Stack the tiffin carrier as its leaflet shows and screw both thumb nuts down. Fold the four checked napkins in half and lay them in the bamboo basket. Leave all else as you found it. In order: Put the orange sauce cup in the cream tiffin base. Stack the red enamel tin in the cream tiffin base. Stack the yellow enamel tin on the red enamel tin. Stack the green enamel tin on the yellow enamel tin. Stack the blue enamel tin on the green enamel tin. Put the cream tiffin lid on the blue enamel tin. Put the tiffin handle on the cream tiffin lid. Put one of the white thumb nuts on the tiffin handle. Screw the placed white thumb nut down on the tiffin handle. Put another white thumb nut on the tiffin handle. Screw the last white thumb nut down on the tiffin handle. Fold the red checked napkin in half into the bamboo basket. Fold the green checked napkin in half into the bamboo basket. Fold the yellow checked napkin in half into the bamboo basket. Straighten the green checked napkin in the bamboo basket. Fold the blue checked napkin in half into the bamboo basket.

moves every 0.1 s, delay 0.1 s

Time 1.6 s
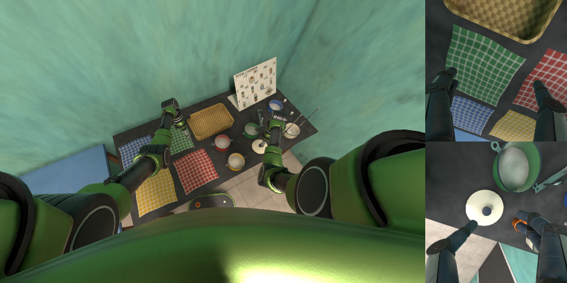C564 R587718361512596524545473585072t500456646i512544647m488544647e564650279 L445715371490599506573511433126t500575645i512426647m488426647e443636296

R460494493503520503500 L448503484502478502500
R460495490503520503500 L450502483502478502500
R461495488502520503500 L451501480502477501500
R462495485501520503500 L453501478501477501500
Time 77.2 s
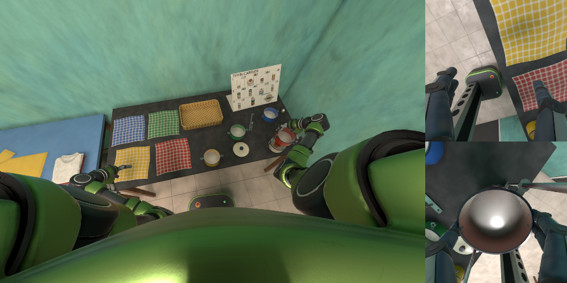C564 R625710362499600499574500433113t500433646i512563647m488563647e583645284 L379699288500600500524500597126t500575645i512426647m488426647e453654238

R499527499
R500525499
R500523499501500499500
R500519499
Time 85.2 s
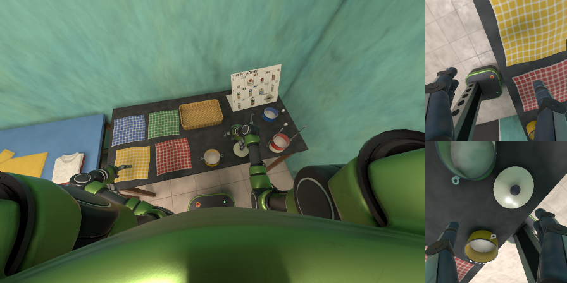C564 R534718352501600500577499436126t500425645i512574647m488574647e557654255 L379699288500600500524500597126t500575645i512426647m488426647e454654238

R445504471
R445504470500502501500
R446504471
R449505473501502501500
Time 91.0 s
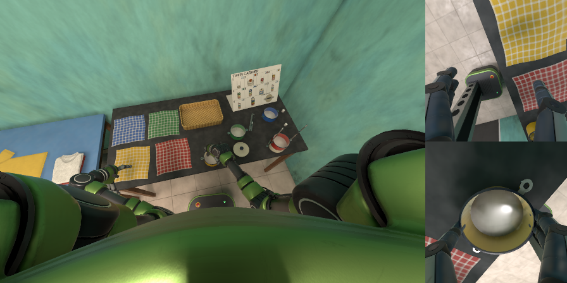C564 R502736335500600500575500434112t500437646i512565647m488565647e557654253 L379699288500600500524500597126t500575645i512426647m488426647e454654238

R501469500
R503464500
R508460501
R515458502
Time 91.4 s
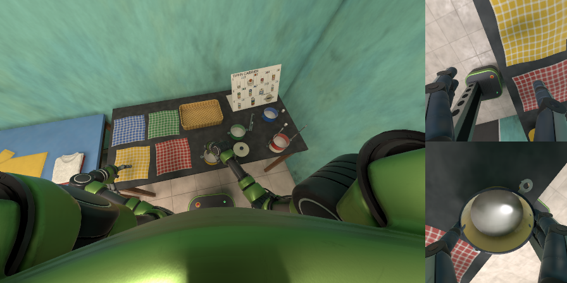C564 R503726336500600500575500434112t500437646i512565647m488565647e559654250 L379699288500600500524500597126t500575645i512426647m488426647e454654238

R525458504
R534460506
R542463508
R547464509
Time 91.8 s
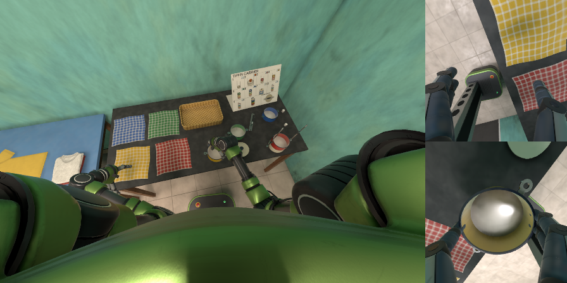C564 R512713338500600500575500434112t500437646i512565647m488565647e560654247 L379699288500600500524500597126t500575645i512426647m488426647e454654238

R548465509
R549465509
R549465509
R549465509
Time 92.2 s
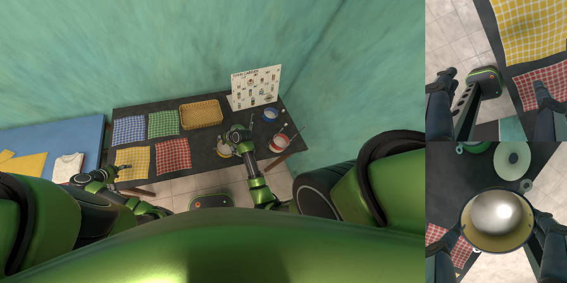C564 R528701341499600500575501434112t500437646i512565647m488565647e558654245 L379699288500600500524500597126t500575645i512426647m488426647e453654238

R549465509500501499500
R549465509
R549465509
R549465510
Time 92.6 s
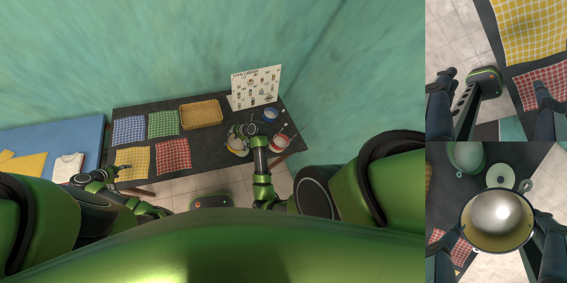C564 R544690345500600501574501433112t500437646i512565647m488565647e557654248 L379699288500600500524500597126t500575645i512426647m488426647e453654238

R549465509
R549465509
R549465509
R549465509
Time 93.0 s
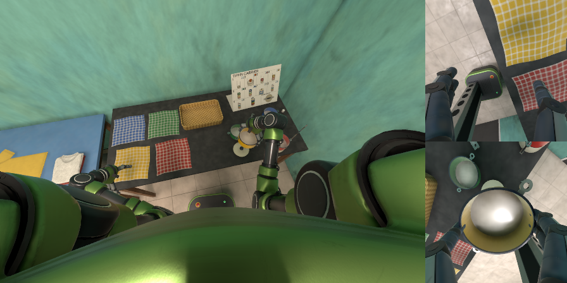C564 R559679348500600501574501433112t500437646i512565647m488565647e557654257 L379699288500600500524500597126t500575645i512426647m488426647e453654238

R550465509
R550467509
R551472510
R553478510
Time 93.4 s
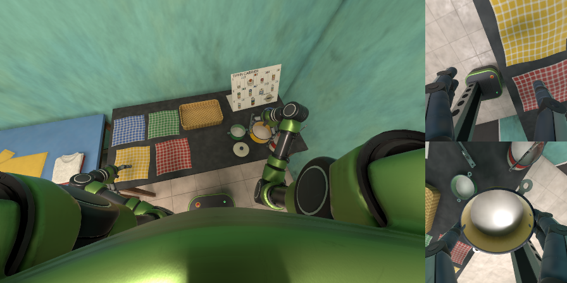C564 R576668351500600501574501433112t500437646i512565647m488565647e562653268 L379699288500600500524500597126t500575645i512426647m488426647e453654238

R555484511
R557490511
R558494511
R558497511
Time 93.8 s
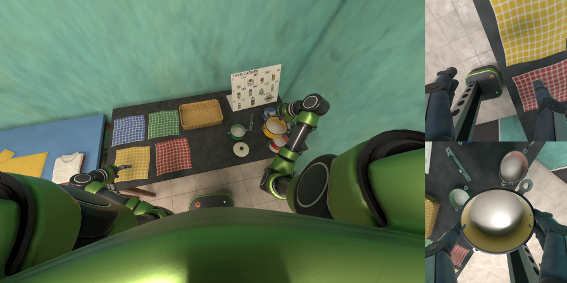C564 R594665355500600500574500433112t500437646i512565647m488565647e570650277 L379699288500600500524500597126t500575645i512426647m488426647e453654238

R559497511
R558498511
R556498510
R552500509
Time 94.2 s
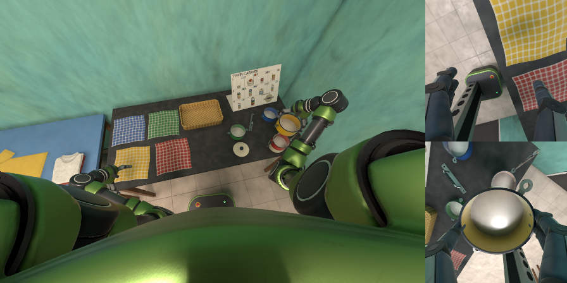C564 R613664360500600500574500433112t500437646i512565647m488565647e580646285 L379699288500600500524500597126t500575645i512426647m488426647e453654238

R541506507
R529513505
R515520502
R507522500
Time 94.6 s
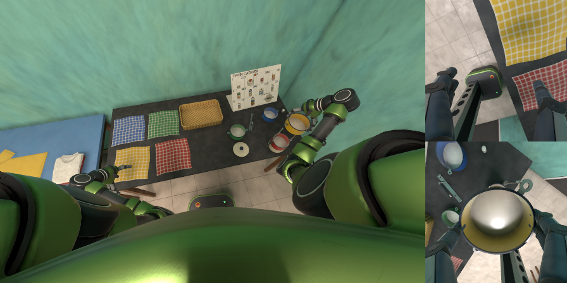C564 R624668362500600500574500433112t500437646i512565647m488565647e585643288 L378699288500600500524500597126t500575645i512426647m488426647e453654238

R501520499
R500516499
hold
R500504499
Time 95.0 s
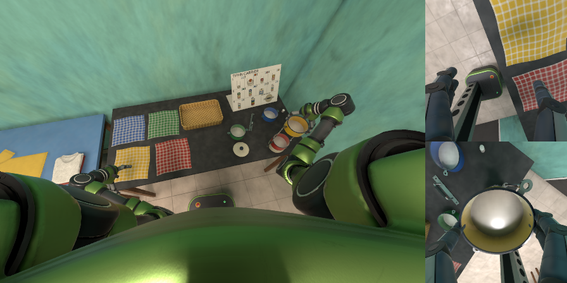C564 R625674362500600500574500433112t500437646i512565647m488565647e585643287 L379699288500600500524500597126t500575645i512426647m488426647e453654238

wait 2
R499499498
hold
R498499499500501500500
R497499500
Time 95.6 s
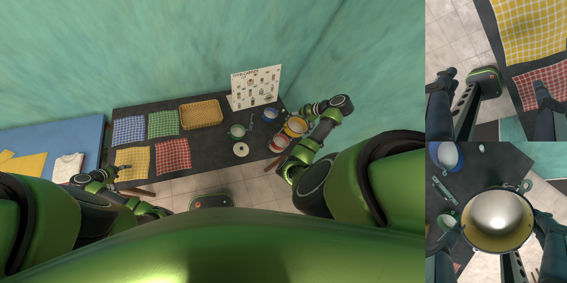C564 R625675362500600500574500433112t500437646i512565647m488565647e585644286 L379699288500600500524500597126t500575645i512426647m488426647e453654238

R497500500
hold
R499501499t500522503i500479503m500478503
R499502499
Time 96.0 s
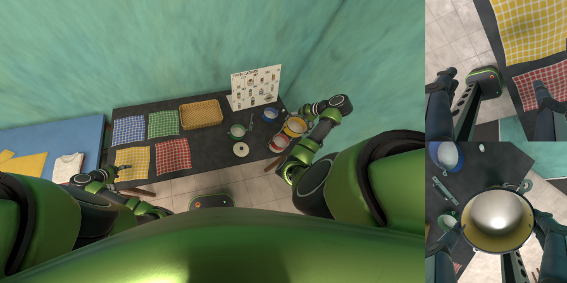C564 R624675362500600500574500432112t500437646i512565647m488565647e584644286 L379699288500600500524500597126t500575645i512426647m488426647e453654238

R499503499
R499504499
R499504499
R499504498
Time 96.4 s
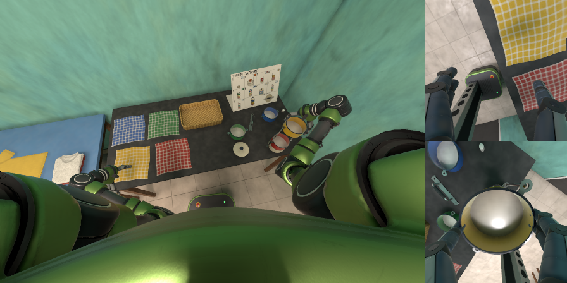C564 R624677362500600500574500432112t500436646i512565647m488565647e584644286 L379699288500600500524500597126t500575645i512426647m488426647e453654238

R500504498
R500504499
R500504499
R499504499
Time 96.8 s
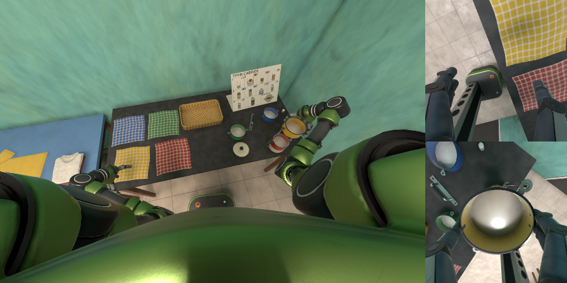C564 R624679362500600500574500432112t500436646i512565647m488565647e584644286 L379699288500600500524500597126t500575645i512426647m488426647e453654238

R499504499
R499504499
R499503499
hold
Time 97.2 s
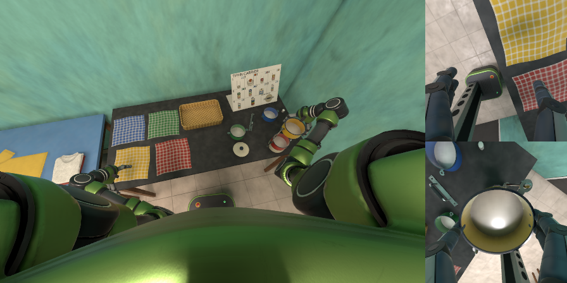C564 R624680362500600500574500432112t500436646i512565647m488565647e583644285 L379699288500600500524500597126t500575645i512426647m488426647e453654238

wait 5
R499498498
hold
hold
hold
R499501499
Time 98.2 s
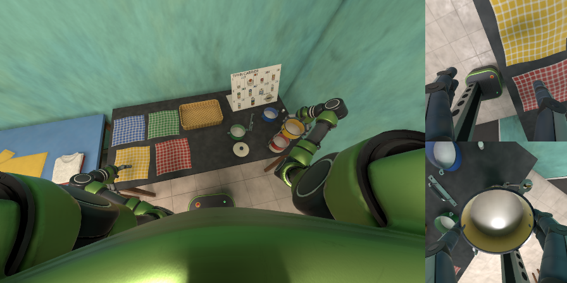C564 R624681362500600500574500432112t500436646i512565647m488565647e583645285 L378699288500600500524500597126t500575645i512426647m488426647e453654238

R499504499
R499507499
R499510499
R500514499
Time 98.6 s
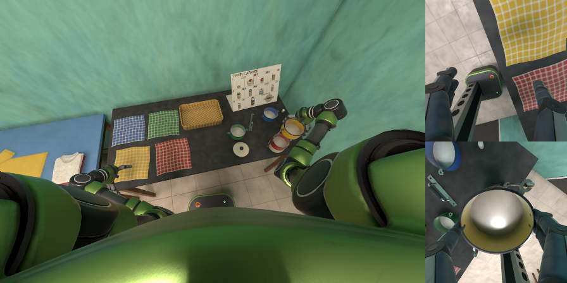C564 R624683362500600500574500432112t500436646i512565647m488565647e583645285 L379699288500600500524500597126t500575645i512426647m488426647e453654238

R500517498
R500521498
R500524499
R499526498
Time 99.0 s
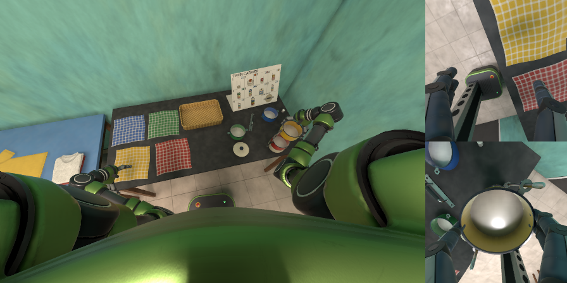C564 R624689362500600500574500432112t500436646i512565647m488565647e582645284 L379699288500600500524500597126t500575645i512426647m488426647e453654238

R499527499
R499527499
R500527499
R500527499
